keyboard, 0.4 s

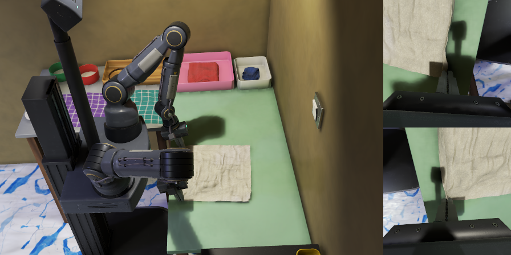R -123 1349 1041, 25 97 0, 97 -25 -1, 2. L -123 1349 1328, 24 97 0, -97 24 0, 2. Base. Camera 1368, -4 68 73, 100 6 0

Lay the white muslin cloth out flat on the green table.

R> a5 f2 j6 z26 L> a6 f2 w1 j6 z26
